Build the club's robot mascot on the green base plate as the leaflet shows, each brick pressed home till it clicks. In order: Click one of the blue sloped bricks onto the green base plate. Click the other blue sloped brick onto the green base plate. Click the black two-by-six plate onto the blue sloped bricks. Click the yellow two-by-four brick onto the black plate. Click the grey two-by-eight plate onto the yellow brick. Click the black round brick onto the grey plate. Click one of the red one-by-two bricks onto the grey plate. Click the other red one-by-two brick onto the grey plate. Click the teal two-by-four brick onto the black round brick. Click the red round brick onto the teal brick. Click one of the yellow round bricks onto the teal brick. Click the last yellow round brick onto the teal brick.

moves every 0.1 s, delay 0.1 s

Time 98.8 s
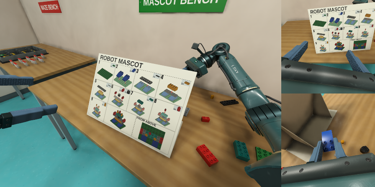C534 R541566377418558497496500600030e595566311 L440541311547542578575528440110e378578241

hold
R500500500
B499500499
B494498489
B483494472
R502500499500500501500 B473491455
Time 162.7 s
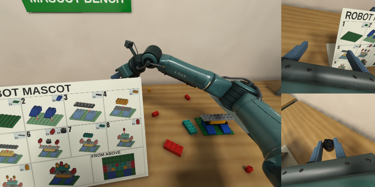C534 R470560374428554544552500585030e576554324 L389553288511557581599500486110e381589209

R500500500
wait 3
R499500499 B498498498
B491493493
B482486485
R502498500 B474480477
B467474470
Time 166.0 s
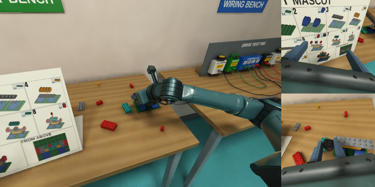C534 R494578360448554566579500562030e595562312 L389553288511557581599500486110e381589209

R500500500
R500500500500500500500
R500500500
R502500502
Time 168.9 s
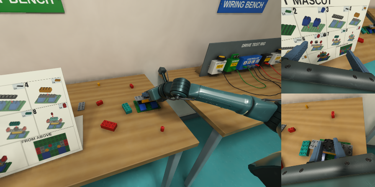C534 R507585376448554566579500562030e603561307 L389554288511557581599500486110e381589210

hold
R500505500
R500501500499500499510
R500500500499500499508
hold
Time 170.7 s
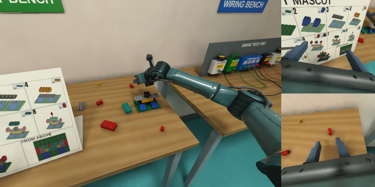C534 R495579400457556571586500551042e583560320 L389554288511557581599500486110e381589209

R484517535500506499500
R486519531500506500500
R490517524500505500500
R493514516500503500500
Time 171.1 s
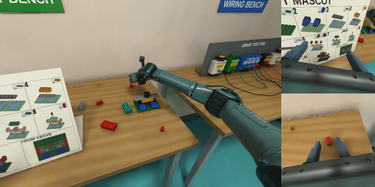C534 R489586415464557574590500544042e567561325 L389554288511557581599500486110e381589209

R497508508500502500500
hold
hold
R500500500
R499502501500499500500
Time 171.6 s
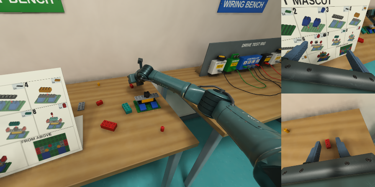C534 R488589418466558574591500542042e561562325 L389554288511557581599500486110e381589209

R494510506500496500500
R489519510500494500500
R490521510
R494517508
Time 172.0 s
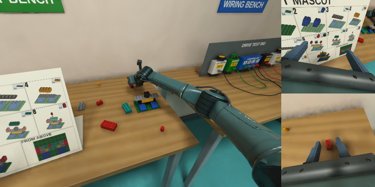C534 R485593420462558572589500546042e558563326 L389554288511557581599500486110e381589209

R497512505
R499508501
R500503500
hold
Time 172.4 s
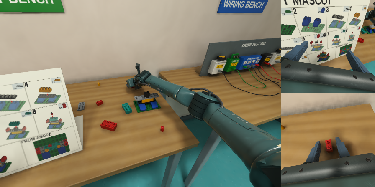C534 R484599422462558572588500547042e553565325 L389554288511557581599500486110e381589209

hold
R500500500500499500460
R500500500500499500460
R501500500500500500460
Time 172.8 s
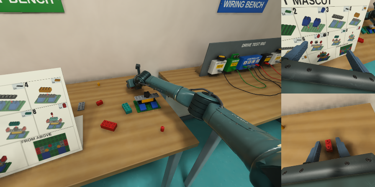C534 R483599422461558572588500547041e553565325 L389554288511557581599500486110e381589209

hold
R500500500
hold
hold
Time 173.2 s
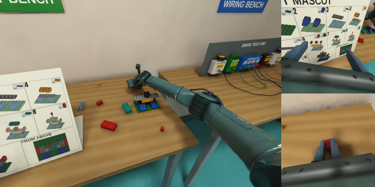C534 R484599422461558572588500547014e553565325 L389554288511557581599500486110e381589209

hold
R500489500
R501479499
R510473493500501500500
R520474485500503500500
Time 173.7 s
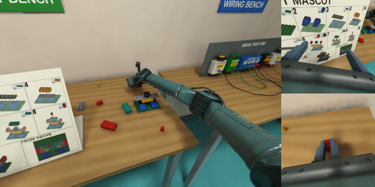C534 R484594422461557572588500547014e554563326 L389554288511557581599500486110e381589209

R530476478500504500500
R535481473500504500500
R540486470500504500500
R541491469499504500500e549496484
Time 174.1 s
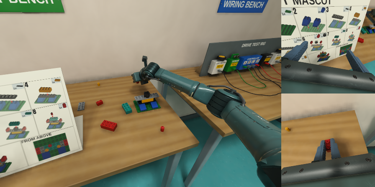C534 R495584413465557574590500543014e571561324 L389554288511557581599500486110e381589209

R542495468499505500500
R542497467499505500500
R542498467500504500500
R542497469500504500500
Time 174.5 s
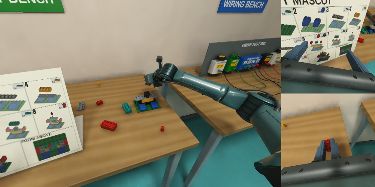C534 R513581399470557576593500536014e591560316 L389553288511557581599500486110e381589209

R540497470499504500500
R536496472499504500500
R529496478500503500500
R521497484499502500500
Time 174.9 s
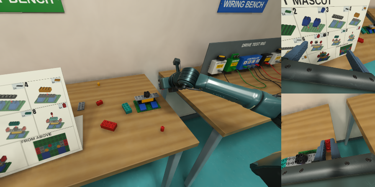C534 R530579386474557578595500531014e607557304 L389553288511557581599500486110e381589209

R511498492499501500500
hold
hold
hold
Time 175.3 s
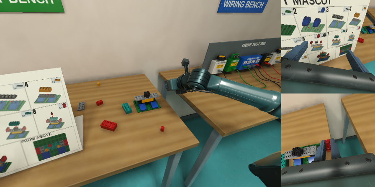C534 R536578382476558578596501529014e612554299 L389553288511557581599500486110e381589209

hold
hold
hold
R500500501
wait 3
R479501496500501500500e488504513
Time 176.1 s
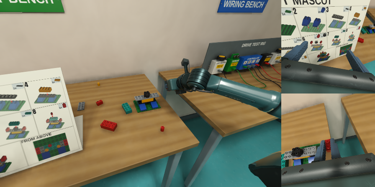C534 R536578382476558578596500529014e612555299 L389553288511557581599500486110e381589209

R460503493e474510525
R461506494e474511523
R476509496
R489508498
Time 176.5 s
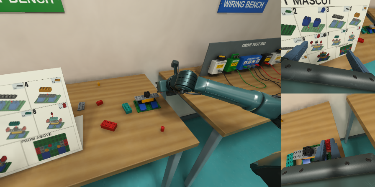C534 R524580380477558578596500528014e604558306 L389554288511557581599500486110e381589209

R496506499500500500500
hold
hold
R500500500
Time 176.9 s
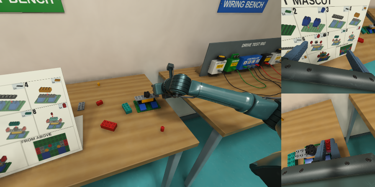C534 R521582380477558578596500528014e602559308 L389554288511557581599500486110e381589209

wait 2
R500502500
R500504500
R500504501
R499503501
R500503500
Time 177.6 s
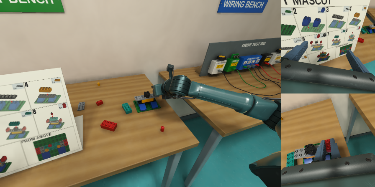C534 R521583380477558578596500528014e602560308 L389554288511557581599500486110e381589209

R500502500
R500503500
hold
R500504500
hold
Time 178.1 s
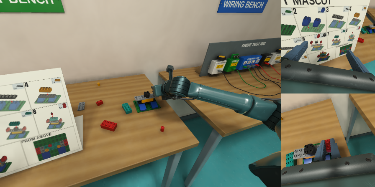C534 R520584380477557579596500528014e602560308 L389554288511557581599500486110e381589209

R500505500
R500505500
R500505500
R500505500
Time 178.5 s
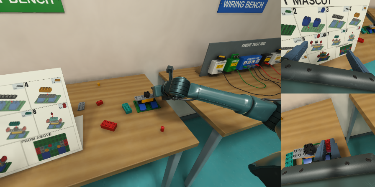C534 R520584380477557579596500528014e602561308 L389554288511557581599500486110e381589209

hold
R500506500
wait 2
R500503500
R500501500499500499510
R500500500499500500509
hold
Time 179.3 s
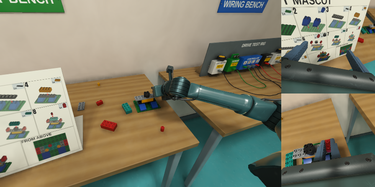C534 R520585380477558578596500528016e602561308 L389554288511557581599500486110e381589209

hold
hold
hold
R500489500
R497480500
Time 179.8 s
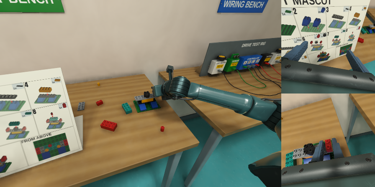C534 R520584380476558578596501528023e602561308 L389554288511557581599500486110e381589209

R485480498501497500500
R470486497501493500535
R459490496500491500500
R452493494500490500500e472501519
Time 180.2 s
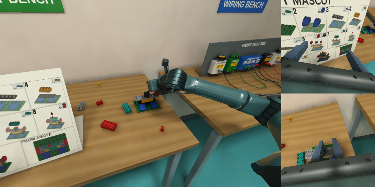C534 R512576379471557577594500535029e598559311 L389554288511557581599500486110e381589209

R450496493501489500500e469501518
R450499493501489500500e470504515
R450502493501489501500e468506513
R450505493501489501500e468504512
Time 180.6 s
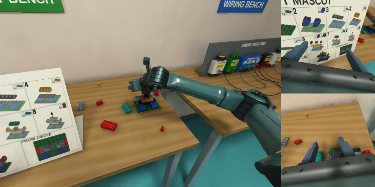C534 R490575376460557572587500549058e585561319 L389554288511557581599500486110e381589209

R450507494501490500500
R450509495501490501500
R451512495500489501500
R454515496500489501500
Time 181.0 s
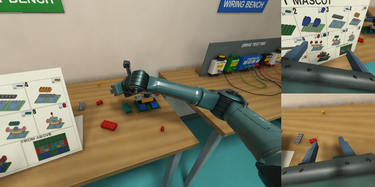C534 R468579374449556565579500562058e571563323 L389553288511557581599500486110e381589209

R457517497501490501500
R462519498501491501500
R471517500500492500500
R481514501500494500500
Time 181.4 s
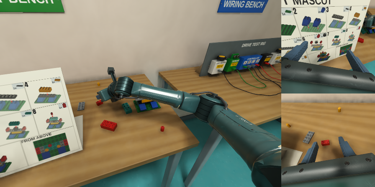C534 R451586373439555557569500573058e558566325 L389553288511557581599500486110e381589209

R491508501
hold
hold
hold
R500500500
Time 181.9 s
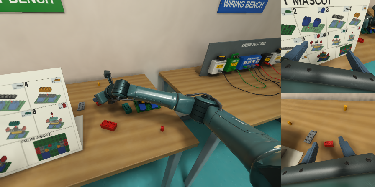C534 R447589374437555555566500575058e554568324 L389553288511557581599500486110e381589209

R499501501500501500500
R493510504500506500500
R487519507500510500500e478509496
R487521508500508500500e479507496
R492516507
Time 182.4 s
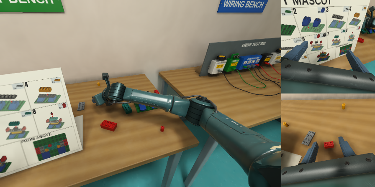C534 R444593375441555560572500570058e549570324 L389553288511557581599500486110e381589209

R496511504
R499507501
R500504500
hold
